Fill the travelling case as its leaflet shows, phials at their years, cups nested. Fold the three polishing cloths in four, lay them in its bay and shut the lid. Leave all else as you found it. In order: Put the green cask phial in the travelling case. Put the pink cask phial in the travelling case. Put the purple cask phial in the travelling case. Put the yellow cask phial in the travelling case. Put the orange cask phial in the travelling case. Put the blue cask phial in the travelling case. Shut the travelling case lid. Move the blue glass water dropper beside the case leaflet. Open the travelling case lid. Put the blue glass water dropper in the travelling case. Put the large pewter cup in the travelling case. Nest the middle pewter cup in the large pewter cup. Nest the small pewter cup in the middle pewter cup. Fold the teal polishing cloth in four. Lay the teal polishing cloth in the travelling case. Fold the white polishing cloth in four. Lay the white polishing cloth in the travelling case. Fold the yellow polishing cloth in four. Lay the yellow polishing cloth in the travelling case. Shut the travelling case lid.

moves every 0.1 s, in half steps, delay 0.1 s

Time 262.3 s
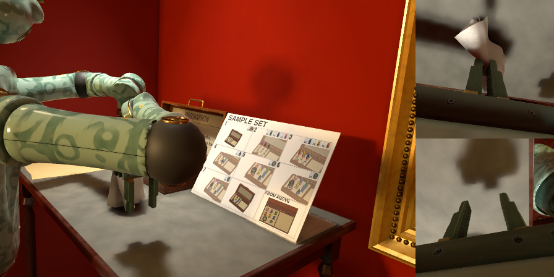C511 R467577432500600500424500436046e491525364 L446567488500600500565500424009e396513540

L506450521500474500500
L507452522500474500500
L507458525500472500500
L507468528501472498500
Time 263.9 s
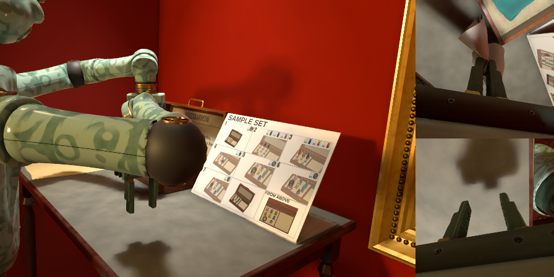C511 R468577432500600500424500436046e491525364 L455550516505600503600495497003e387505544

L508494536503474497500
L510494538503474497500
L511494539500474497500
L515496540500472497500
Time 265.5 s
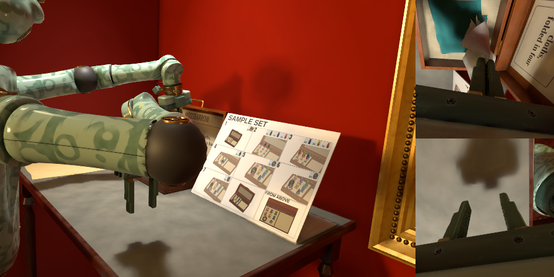C511 R467577433500600500424500436046e491525364 L478551555518597514576477561002e396509538

hold
hold
L500498500501500498500
hold
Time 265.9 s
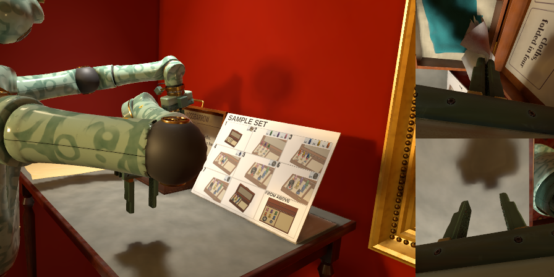C511 R467577433500600500424500435046e491525364 L479551556518597516574476562003e398509536

hold
hold
hold
hold
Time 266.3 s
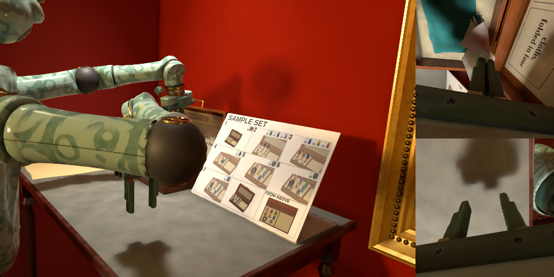C511 R468577432500600500424500436046e491525364 L479551556518597516574476562002e398510536

hold
hold
hold
hold
hold
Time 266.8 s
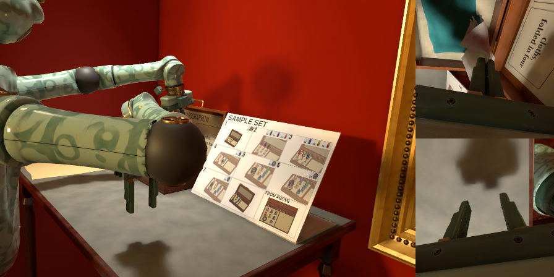C511 R468577432500600500424500436046e491525364 L479551556518597516574476562002e398510536

L500500503500500497500
L502504507502500494500
L504508511505500494500
L504510514507500492500
L507514517508500491500
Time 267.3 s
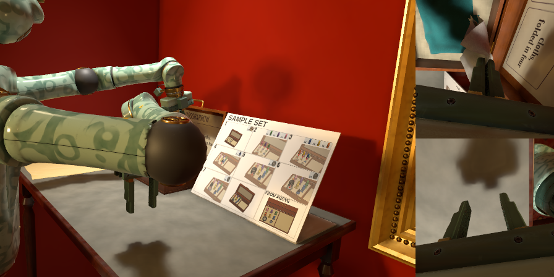C511 R467577433500600500424500436046e491525364 L480552558521596518574472562002e397511538

L507516519509500489500
L507516517511500488500
L508520512511500488500
L509522511511500488500
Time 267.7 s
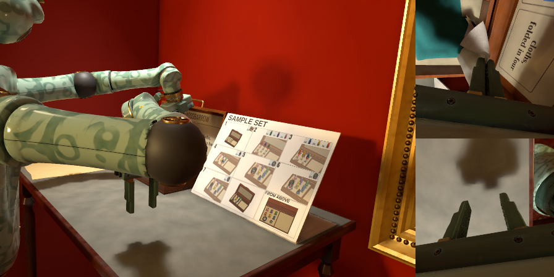C511 R468577432500600500424500436046e491525364 L481556561528593524571463560002e394514541

L509524508509500487500
L505526504506500490500
L499530502507500492500
L494532495505500494500
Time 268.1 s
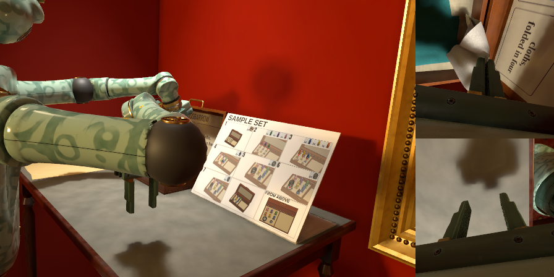C511 R468577433500600500424500436046e491525364 L483561563536588530568453557002e391519544

L486532488
L479524482501500498500
L472518478
L470512474
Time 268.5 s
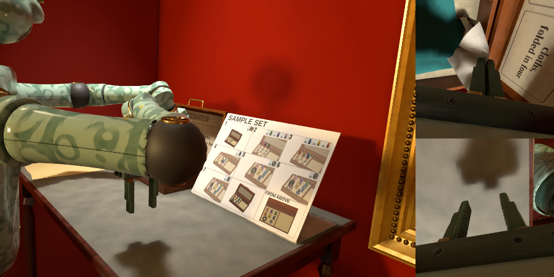C511 R468577433500600500424500436046e491525364 L481568561538587532566450556002e387524547

L467510474
L467512471497500503500
L468514472496500505500
L467516474496500505500
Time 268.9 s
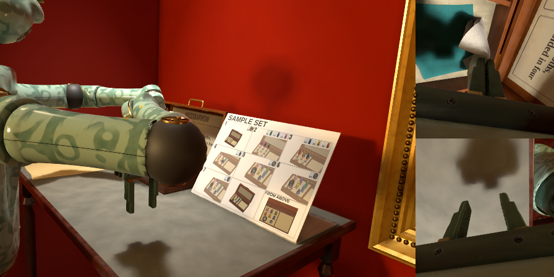C511 R467577432500600500424500436046e491525364 L474571555538587532566450556002e381525550

L467516474495500506500
L468518472495500506500
L470520471493500508500
L470522474492500509500
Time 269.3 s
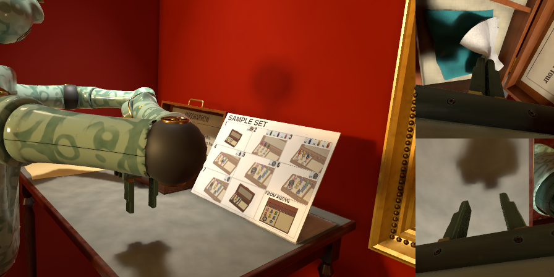C511 R467577433500600500424500436046e491525364 L467575550535589529568455557002e378526552

L472524478492500509500
L476530482493500508500
L483534485495500506500
L489536491
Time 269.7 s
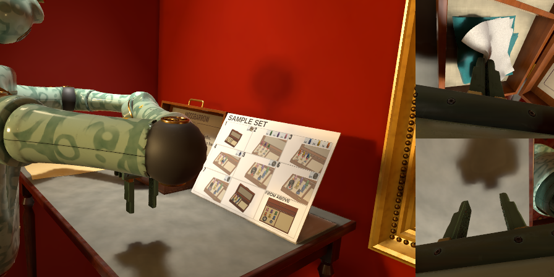C511 R467577432500600500424500436046e491525364 L461580545530592524571462560002e376528553

L495536496
L500532500
L502526501
L502520501501500498500
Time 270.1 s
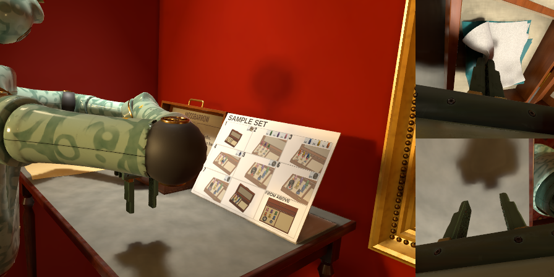C511 R467577433500600500424500436046e491525364 L460588544528593523571464560002e376532552

L502514501
hold
hold
hold
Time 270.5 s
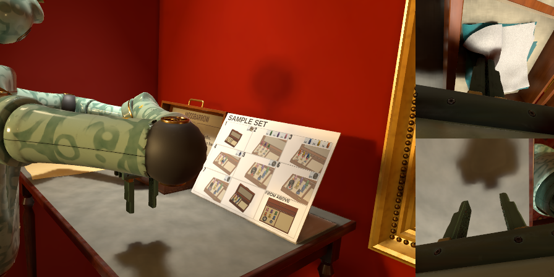C511 R467577432500600500424500436046e491525364 L461591544529593524571463560002e376534552

hold
L498498499500500500518
hold
hold
hold
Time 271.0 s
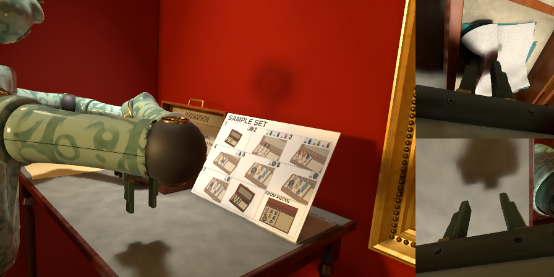C511 R467577432500600500424500436046e491525364 L461591544529593524571463560020e376534552

L497496497
L495490496
L494480495
L488468492
